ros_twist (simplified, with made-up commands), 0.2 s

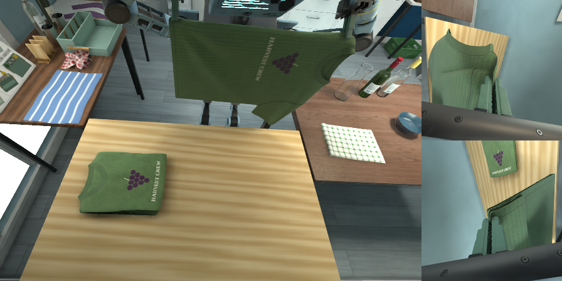R 342 -264 537, 73 1 -68, -68 -1 -73, 3. L 341 358 537, 73 0 -69, 69 -1 73, 4. Base. Camera 1042 -156 890, -52 6 -85, -2 100 9

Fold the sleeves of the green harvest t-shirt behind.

right_twist: {linear: {x: -0.044, y: -0.003, z: -0.017}, angular: {x: 0.04, y: -0.06, z: 0.00}}
right_gripper: {position: 0.001}
left_twist: {linear: {x: -0.048, y: 0.000, z: -0.020}, angular: {x: -0.02, y: -0.06, z: 0.00}}
left_gripper: {position: 0.001}
cmd_vel: {linear: {x: 0.000, y: 0.000}, angular: {z: 0.00}}
